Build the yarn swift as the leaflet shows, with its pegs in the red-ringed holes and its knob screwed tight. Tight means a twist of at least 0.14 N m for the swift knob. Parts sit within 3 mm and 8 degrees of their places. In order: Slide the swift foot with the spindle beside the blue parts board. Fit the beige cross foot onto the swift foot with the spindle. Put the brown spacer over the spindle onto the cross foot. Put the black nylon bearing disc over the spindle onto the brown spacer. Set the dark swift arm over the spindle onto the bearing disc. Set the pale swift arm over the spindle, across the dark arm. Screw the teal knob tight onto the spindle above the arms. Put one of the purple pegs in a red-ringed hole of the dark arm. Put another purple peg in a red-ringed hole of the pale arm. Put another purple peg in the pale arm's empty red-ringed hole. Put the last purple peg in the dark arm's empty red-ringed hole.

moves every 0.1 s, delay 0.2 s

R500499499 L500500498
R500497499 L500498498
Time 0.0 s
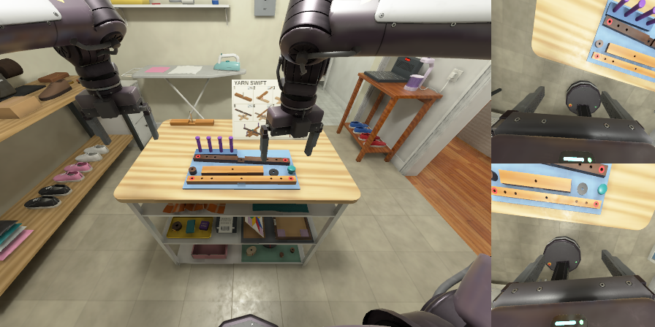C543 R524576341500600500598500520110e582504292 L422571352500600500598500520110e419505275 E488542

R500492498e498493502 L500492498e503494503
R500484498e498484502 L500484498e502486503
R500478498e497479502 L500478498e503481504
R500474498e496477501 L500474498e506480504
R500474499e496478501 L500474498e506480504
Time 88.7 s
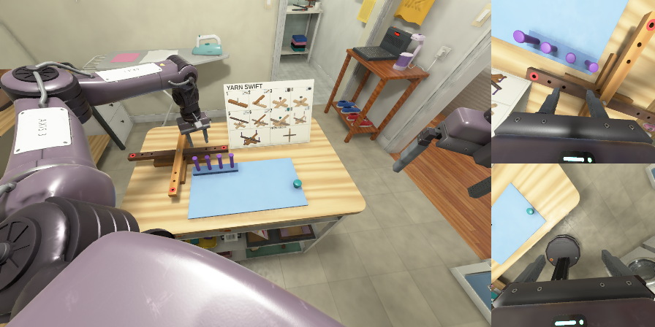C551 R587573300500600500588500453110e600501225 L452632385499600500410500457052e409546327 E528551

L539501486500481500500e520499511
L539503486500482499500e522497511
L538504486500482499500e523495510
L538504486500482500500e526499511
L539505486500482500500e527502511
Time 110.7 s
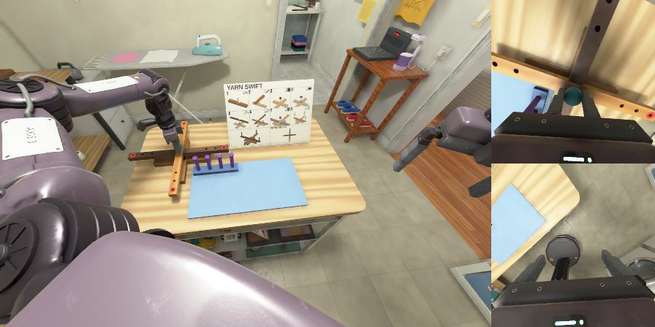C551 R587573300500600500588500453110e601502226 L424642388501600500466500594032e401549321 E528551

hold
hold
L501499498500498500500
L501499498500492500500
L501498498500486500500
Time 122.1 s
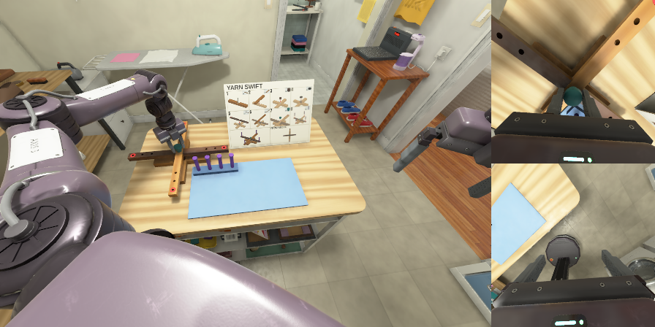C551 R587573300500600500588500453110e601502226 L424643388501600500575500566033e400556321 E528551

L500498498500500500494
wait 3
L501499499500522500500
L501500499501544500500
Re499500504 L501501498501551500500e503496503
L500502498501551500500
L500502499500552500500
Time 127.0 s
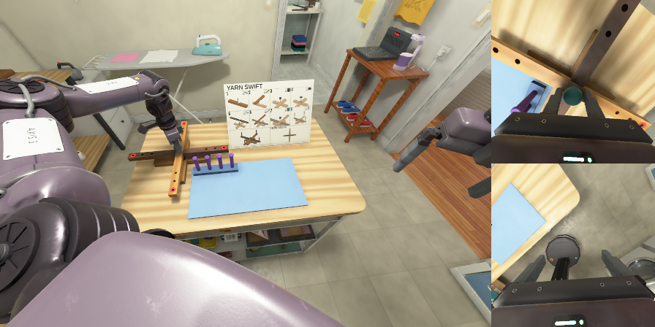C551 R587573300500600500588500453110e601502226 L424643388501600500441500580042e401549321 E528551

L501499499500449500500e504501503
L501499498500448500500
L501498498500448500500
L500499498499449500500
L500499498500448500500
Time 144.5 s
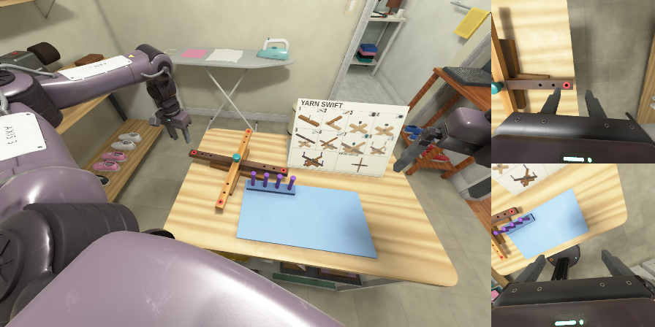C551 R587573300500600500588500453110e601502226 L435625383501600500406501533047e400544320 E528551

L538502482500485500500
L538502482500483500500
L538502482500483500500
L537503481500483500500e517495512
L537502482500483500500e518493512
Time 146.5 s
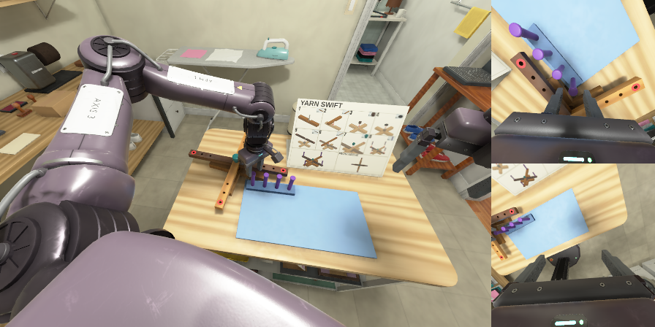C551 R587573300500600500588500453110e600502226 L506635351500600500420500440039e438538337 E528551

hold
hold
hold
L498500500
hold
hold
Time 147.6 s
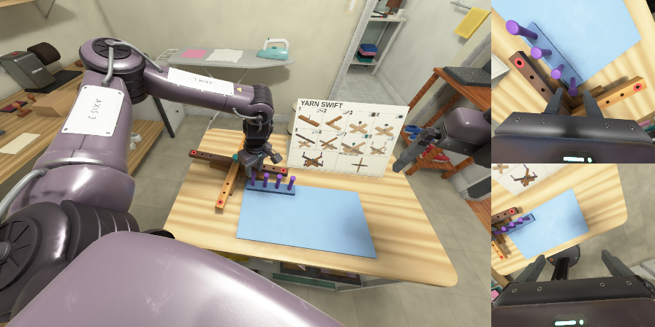C551 R587573300500600500588500453110e600502226 L506637351500600500420500440039e438539338 E528551

L499517499
L500512499
hold
hold
L499499499500500500461
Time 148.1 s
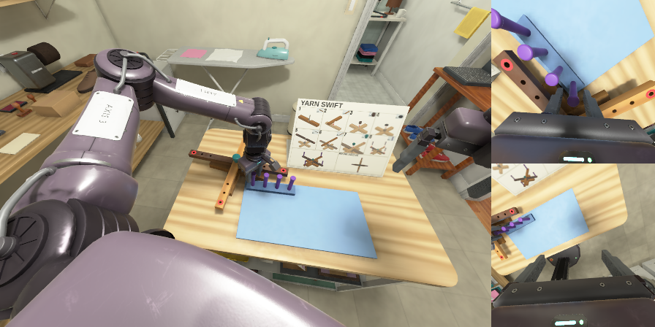C551 R587573300500600500588500453110e600502226 L506645351500600500420500440039e440544338 E528551

hold
hold
L500499499
hold
hold
hold
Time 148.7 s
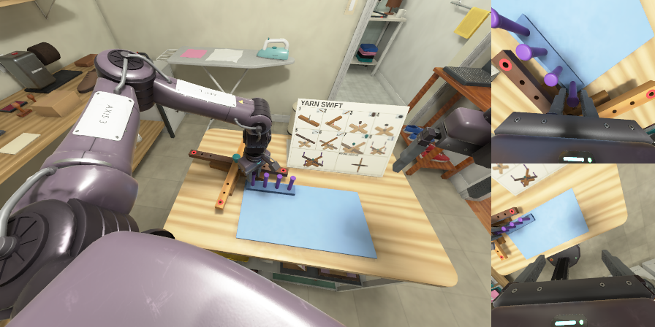C551 R587573300500600500588500453110e600502226 L505645351500600500420500440021e440544339 E528551

hold
L500487499
L498474499
L490464498
L481459496e477480491
L467464496500501500500e467482487
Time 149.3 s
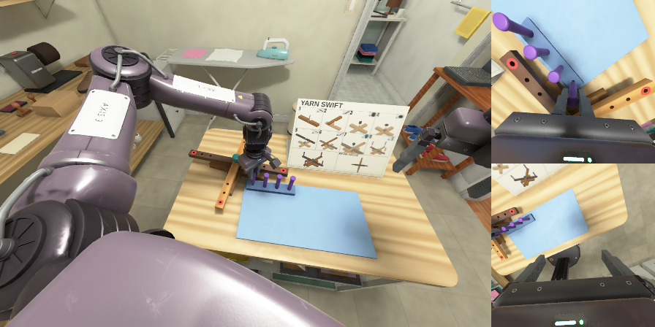C551 R587573300500600500588500453110e600502226 L505640351500600500420500440019e438542338 E528551

L454473496e460486483
L448480500499501500500e457492480
L448485507e459501480
L451492517500501501500e467507483
L454498527500502501500e477509487
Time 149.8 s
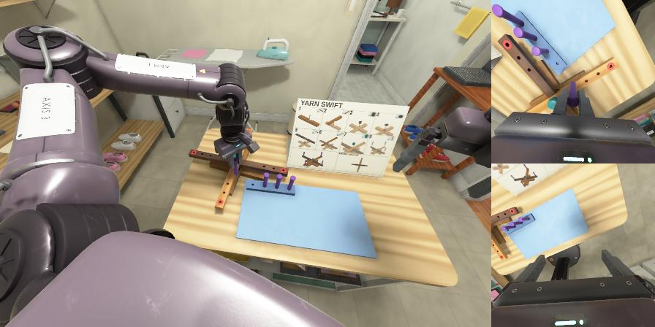C551 R587573300500600500588500453110e600502226 L486623351500600500419501441019e418533330 E528551

L458502533e484508491
L460505536501501501500e491506495
L461506537501501501500
L462506537501501500500
L464505535501501500500
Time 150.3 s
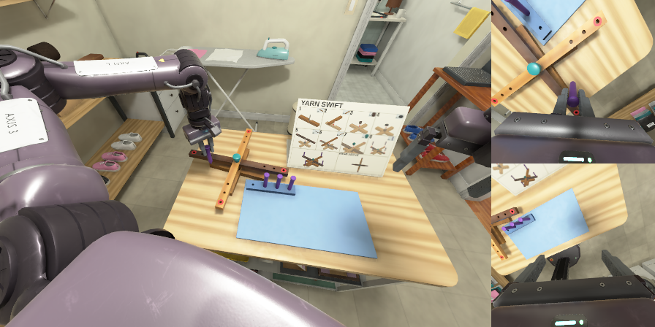C551 R587573300500600500588500453110e601502226 L461622366500600500418500443019e404538322 E528551

L467505531
L474503524
L483501516
L492500507
hold
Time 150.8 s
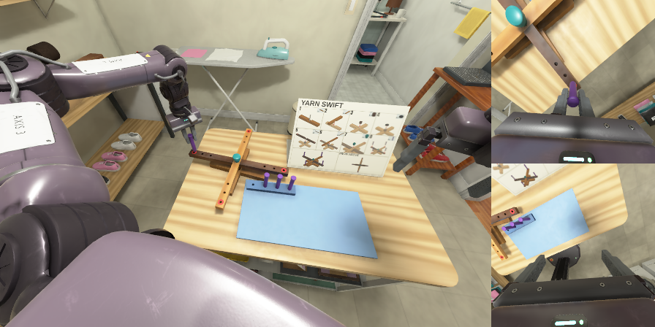C551 R587573300500600500588500453110e601502226 L443625384500600500417500444019e405540323 E528551

hold
hold
hold
L501499499
hold
L501498498
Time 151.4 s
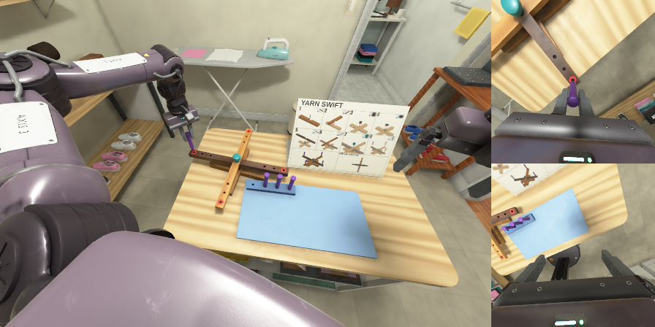C551 R587573300500600500588500453110e601502226 L440626387500600500417500444019e405540323 E528551

hold
L501499498
hold
L500501498
L500504498
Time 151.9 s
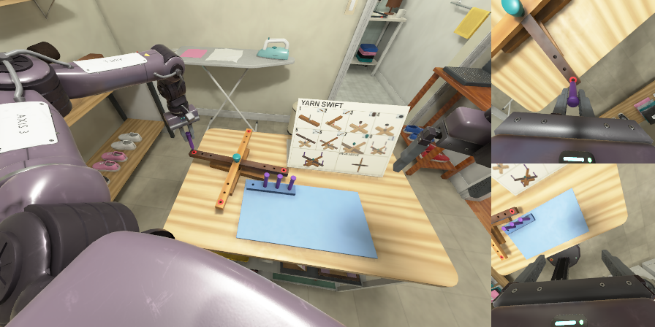C551 R587573300500600500588500453110e601502226 L441626387500600500417500444019e405540323 E528551

L500507498
L500507498
L500505498
L500502499
L500501498
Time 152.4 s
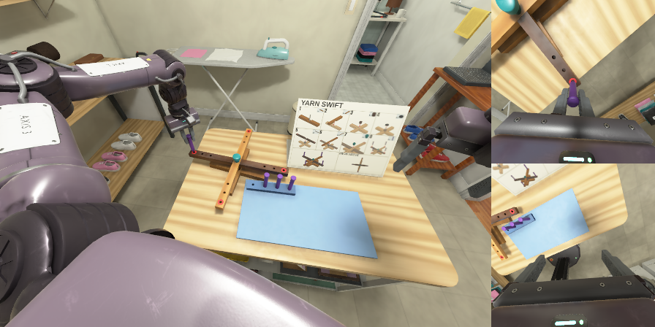C551 R587573300500600500588500453110e601502226 L441629386500600500417500444019e406541324 E528551

L501501498
L501502498
L500502499
L500502499
L500502498
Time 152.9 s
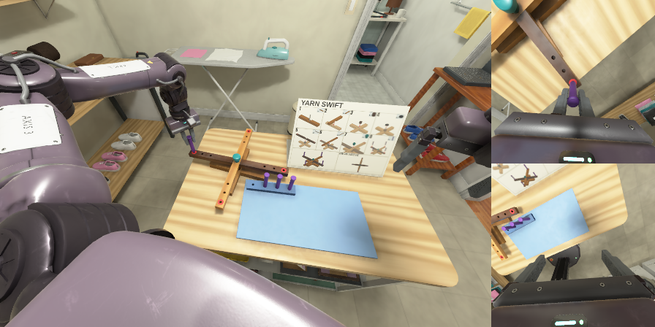C551 R587573300500600500588500453110e601502226 L441631386500600500417500444019e406541324 E528551

L500502498
L501502498
L501502499
L501502499
hold
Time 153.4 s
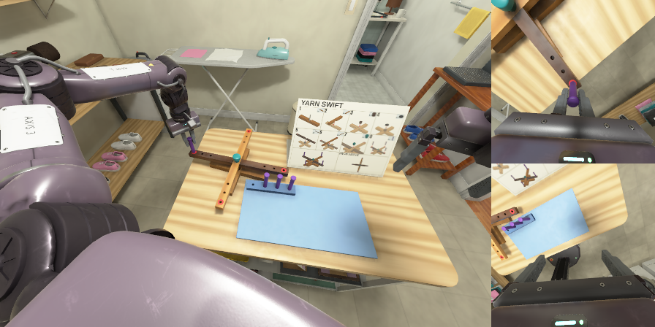C551 R587573300500600500588500453110e601502226 L441632386500600500417500444019e406542324 E528551

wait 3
L500499499
L501499500
L502499502
L502499503
L502499503
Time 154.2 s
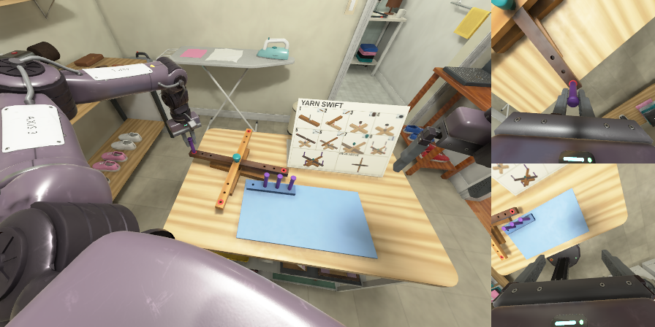C551 R587573300500600500588500453110e601502226 L441633387500600500417500444019e406542324 E528551

L502498503
L502498502
L501499501
hold
hold
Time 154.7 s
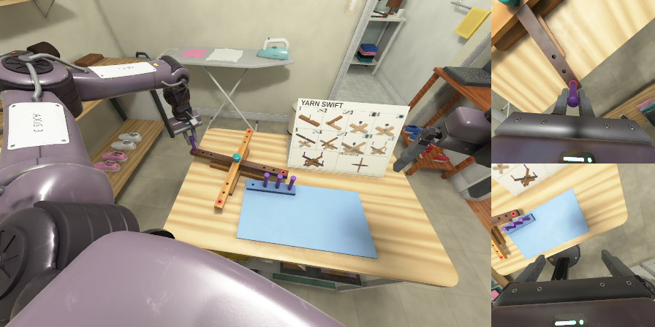C551 R587573300500600500588500453110e601502226 L442633389500600500417500444019e409542326 E528551

hold
L500498498500501500517
hold
hold
hold
hold
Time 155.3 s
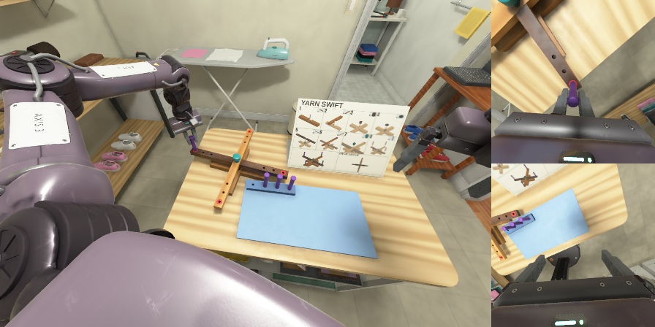C551 R587573300500600500588500453110e601502226 L442633389500600500416500445020e409542326 E528551

hold
hold
hold
hold
L501488499
L502476498500499500497
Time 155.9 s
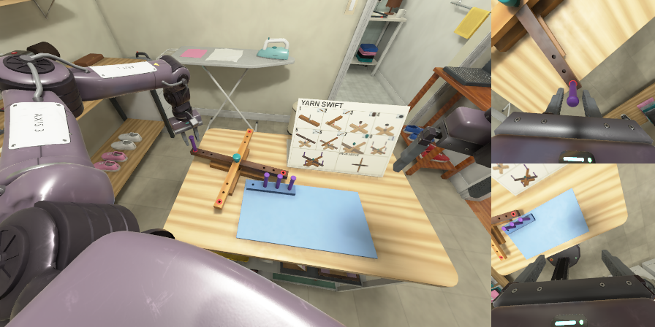C551 R587573300500600500588500453110e601502226 L442633389500600500416500445036e409542326 E528551

L508466494
L516463489499498500500
L529470483496494498500e510487503
L540482477493489495500e513490506
L544491475492487494500
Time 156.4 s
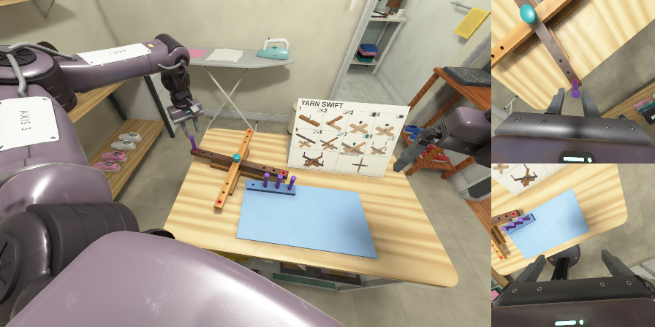C551 R587573300500600500588500453110e601502226 L447618387501600499418500442033e408538325 E528551

L544496475492486493500e510496505
L543500476493486492500e508497504
L543503476493486491500e505503504
L543508476493485491500e502509504
L543510477494485491500
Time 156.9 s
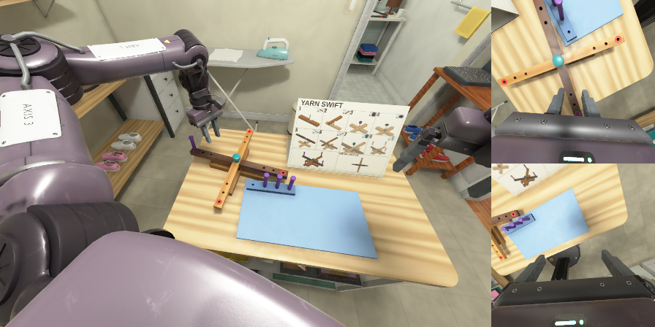C551 R587573300500600500588500453110e600502226 L471616374515598487435500424033e412535326 E528551

L543511478495486491500
L542511479495486490500
L542511479496485489500
L543511479496485489500
L542511479497486489500
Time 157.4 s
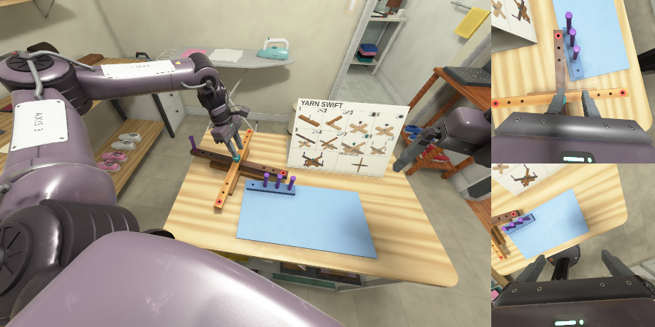C551 R587573300500600500588500453110e600502226 L494622362536592483459500409033e411542328 E528551

L542512480498486490500
L541511481499488491500
L538511482499491493500
L526513487500495496500e513505508
L513515493
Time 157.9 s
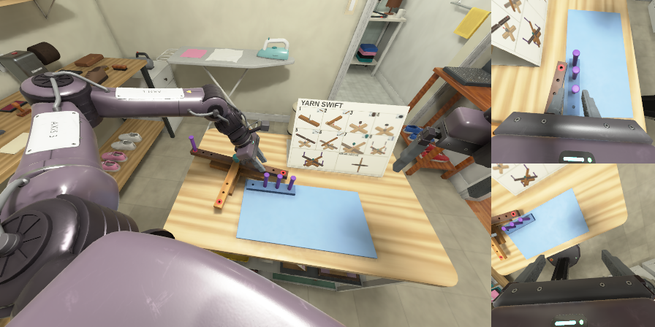C551 R587573300500600500588500453110e600502226 L517628351554583490482500402033e411550329 E528551

L505509498
L500503499
hold
hold
hold
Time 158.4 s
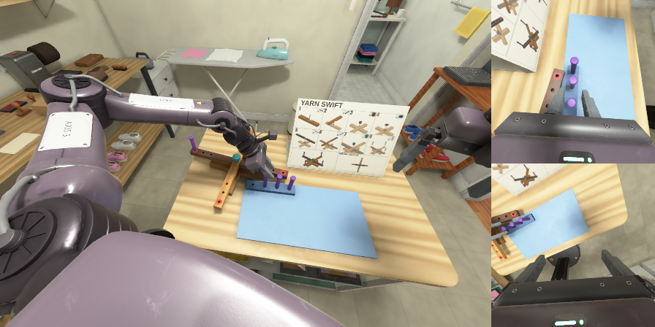C551 R587573300500600500588500453110e600502226 L522633349556582492485500401033e415552331 E528551

hold
hold
L499499500
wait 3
L500506499
L500512499
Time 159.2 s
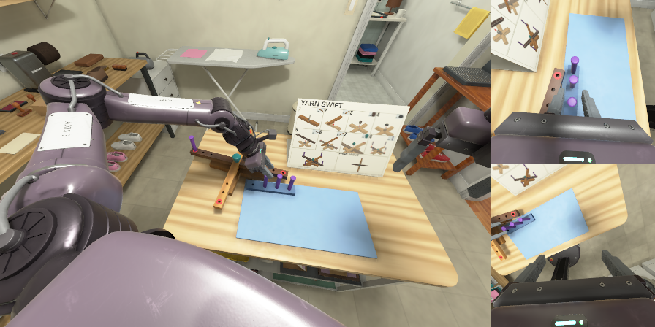C551 R587573300500600500588500453110e600502226 L522633349556582492485500401033e415552331 E528551

L500518499
L500520499
L500517499
L500511498
L500506498
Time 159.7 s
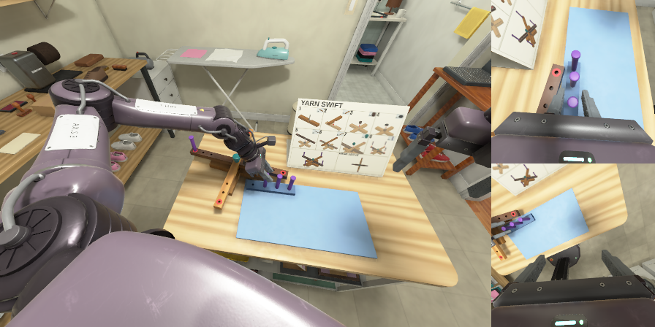C551 R587573300500600500588500453110e600502226 L522641349556582492485500401033e417554332 E528551

hold
hold
L500499499500499500467
hold
hold
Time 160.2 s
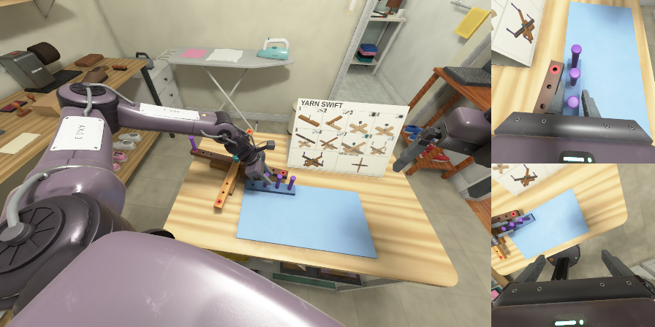C551 R587573300500600500588500453110e600502226 L522644349556582492485500401033e417556333 E528551

hold
hold
hold
hold
hold
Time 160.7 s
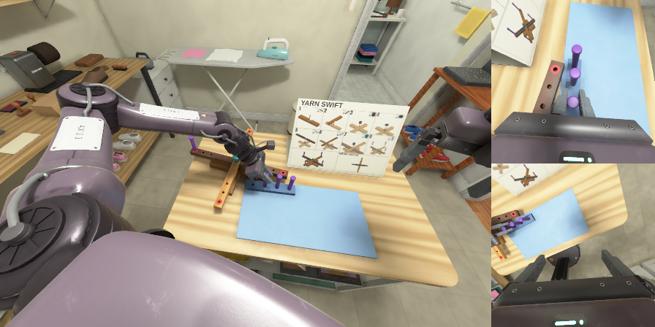C551 R587573300500600500588500453110e600502226 L522644349557582492486500401019e417556333 E528551

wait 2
L499487499
L499474499
L498461502e495484497
L494456508
L487465523
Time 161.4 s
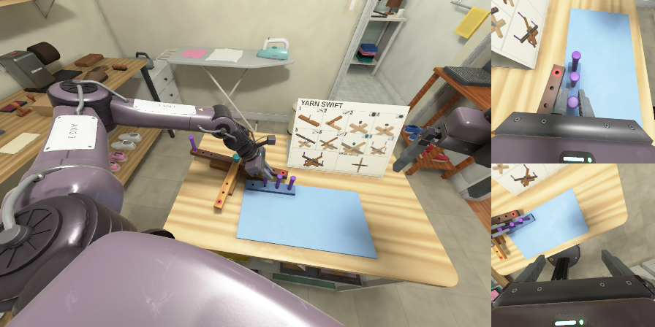C551 R587573300500600500588500453110e600502226 L522637349557582492486500401019e416554332 E528551

L479478538
L476487545500499500500
L476493546500495500500
L481496541500489500500
L487496534500484500500e500497500
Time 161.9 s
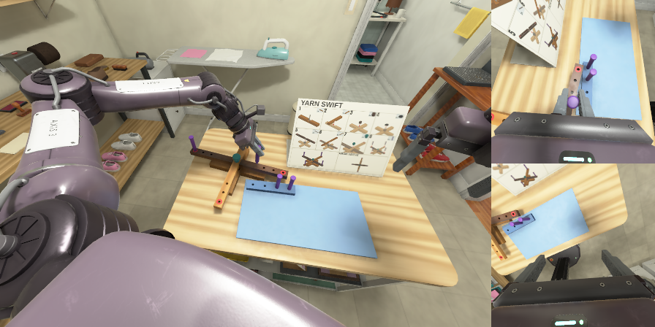C551 R587573300500600500588500453110e600502226 L514623365557582492487500401019e412548330 E528551

L490496531501482500500
L493495531501481500500
L494496532500481500500
L496497532500481500500
L498496532501481500500
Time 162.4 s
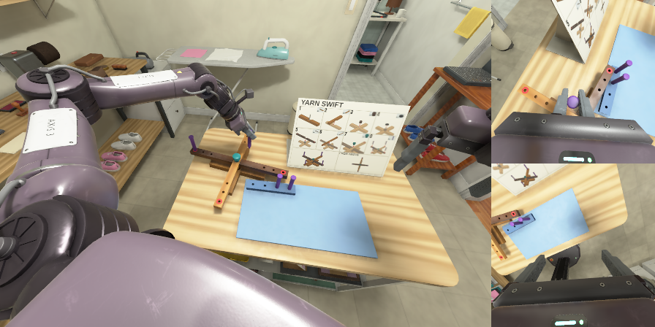C551 R587572300500600500588500453110e600501226 L506620387556582511519500402019e412548329 E528551

L499496532501482501500
L500496531500481501500
L501496531500481500500
L501496531501481500500
L501496531501482500500
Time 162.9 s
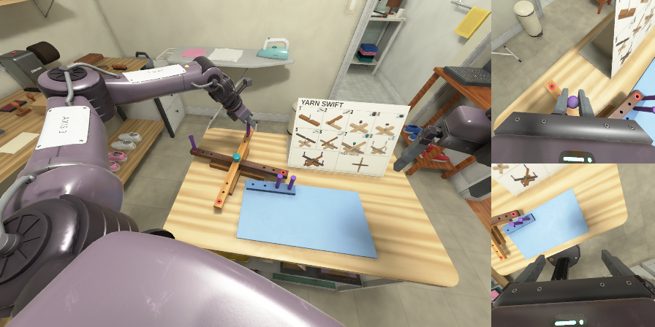C551 R587572300500600500588500453110e600501226 L505619406548582529552500415019e418548332 E528551

L502500532500484500500e530500511
L502505532500487500500e531502510
L501512521501493500500e523506507
L500517508
L499510501
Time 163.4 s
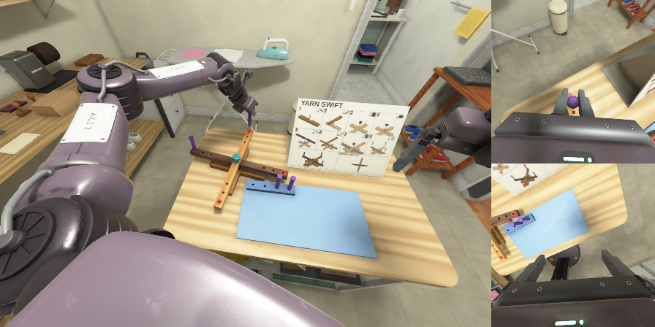C551 R587573300500600500588500453110e600502226 L506621424538582542575499433019e430549337 E528551

hold
L500498498
hold
hold
L500503498
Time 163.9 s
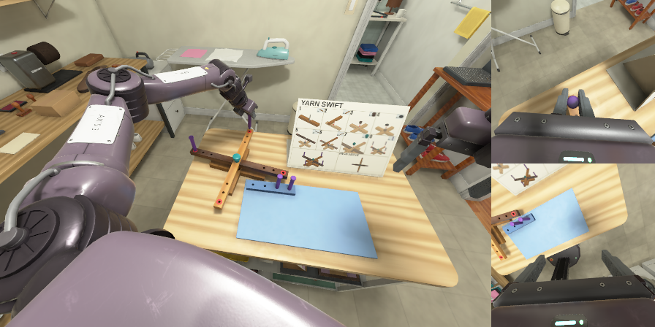C551 R587573300500600500588500453110e600502225 L506625425538582543575500434019e433551338 E528551

L500506498
L499506498
L500505498
L500504498
L500503499
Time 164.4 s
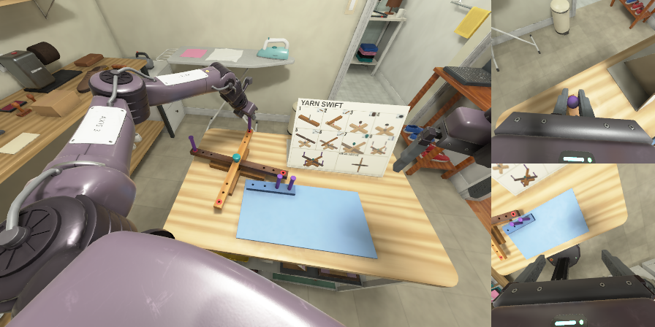C551 R587573300500600500588500453110e600502225 L506627425538582543575500434019e433552338 E528551

L500502499
L500501498
L500501498
L500501498
L500502498
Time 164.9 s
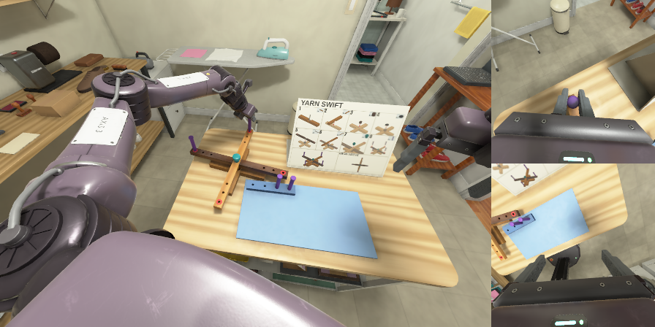C551 R587573300500600500588500453110e600502225 L506629425538582543575500434019e433553338 E528551

L500503498
L500503499
L500502499
L500502498
L500501498
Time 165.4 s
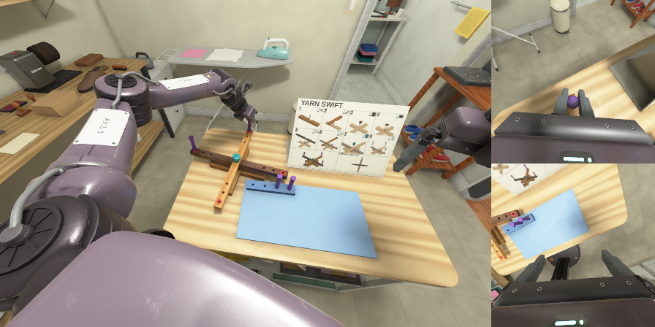C551 R587573300500600500588500453110e600502225 L506631425538582543575500434019e433554338 E528551

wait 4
L500498498
hold
hold
L500499498
hold
hold
hold
L502499498
L503499497
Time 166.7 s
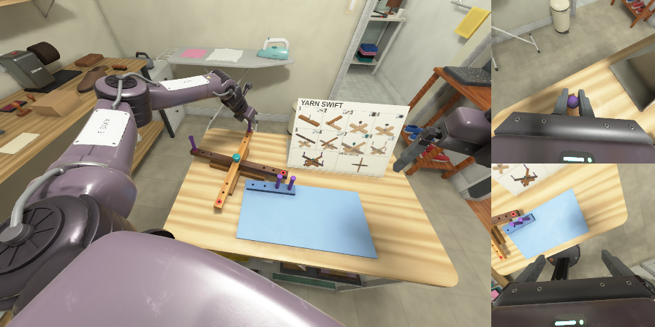C551 R587573300500600500588500453110e600502225 L506632425538582543575500434019e433555338 E528551

L503498497
L502498497
L502498498
L501499498
hold
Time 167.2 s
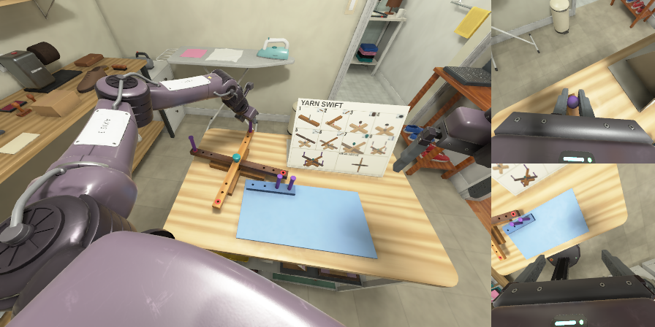C551 R587573300500600500588500453110e600502225 L507632424538582543575500434019e434555338 E528551

hold
hold
L500499499500500500517
hold
hold
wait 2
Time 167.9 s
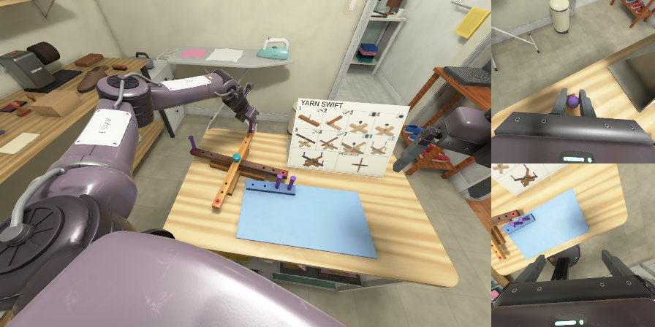C551 R587573300500600500588500453110e600502225 L508632424538582543575500434030e434555338 E528551

hold
hold
hold
L499488498
L500476498
L501464496e502484500
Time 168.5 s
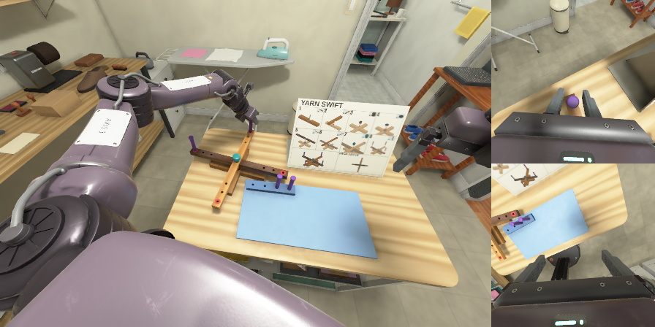C551 R587573300500600500588500453110e600502225 L508632424538582543575500434036e434555338 E528551

L503461490500500501494e500481499
L508471475498501503500e498485498
L513488459495502504500e500489499
L515501452493503506500e506493501
L515509450491504508500
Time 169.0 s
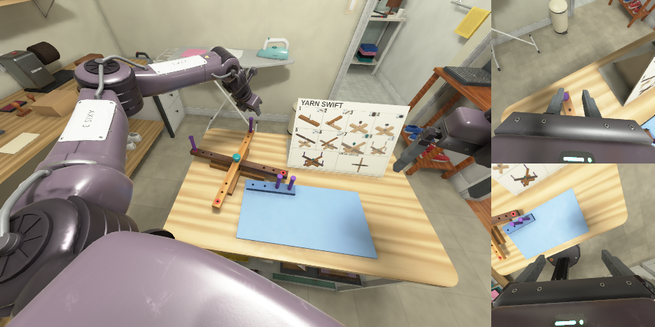C551 R587573300500600500588500453110e600502225 L510615417536584541574500433030e431547337 E528551

L515512449490505509500
L515513449490505510500
L515512449491504510500
L515512449491504510500
L514512450491505510500e529496503
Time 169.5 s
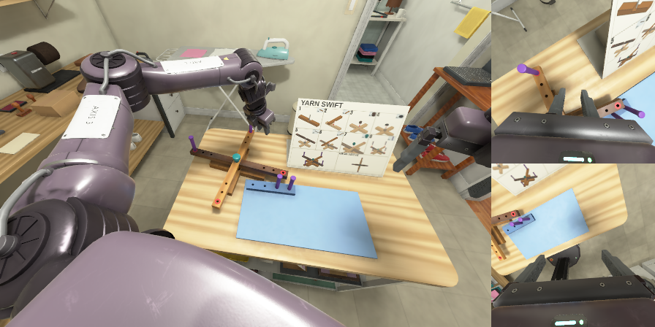C551 R587573300500600500588500453110e600502226 L518621390524594523569500427030e435544338 E528551

L514511450491505510500e531491501
L514510450491504510500e535486499
L514511450492504510500e537486497
L513510455494504508500e531493497
L511510460495503506500e527495496
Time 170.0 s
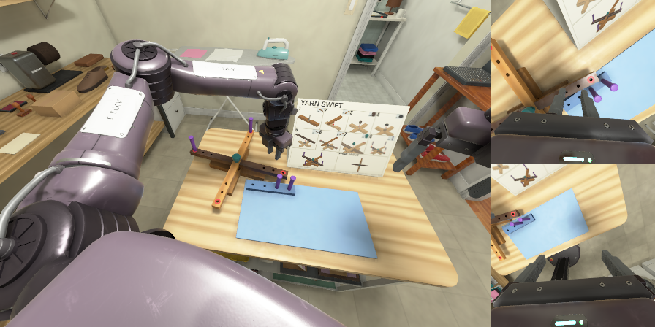C551 R587573300500600500588500453110e600502226 L526628363507600506562500422030e450540339 E528551

L506512474e519498497
L503513487
L500508494
hold
hold
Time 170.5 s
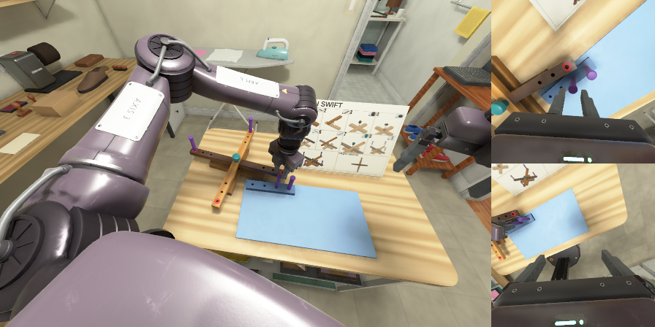C551 R587573300500600500588500453110e600502226 L530634348500600501560501420030e461538337 E528551

hold
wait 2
L499500500
L498501501
hold
hold
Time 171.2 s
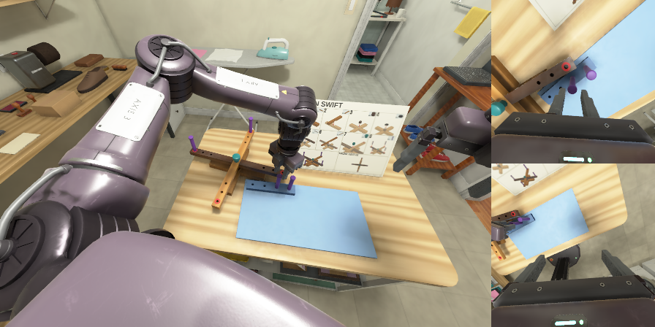C551 R587573300500600500588500453110e600502226 L530634348500600500560500420030e461538337 E528551

hold
L500505499
L500511499
L500517499
L499519499
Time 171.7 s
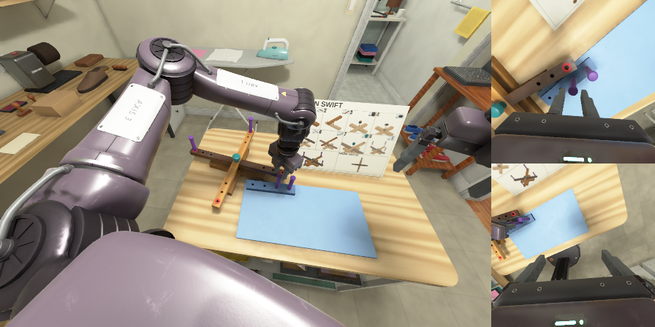C551 R587573300500600500588500453110e600502226 L530637348500600500560500420030e461539338 E528551

L499517499
L499511500
L499505499
L499501499
hold
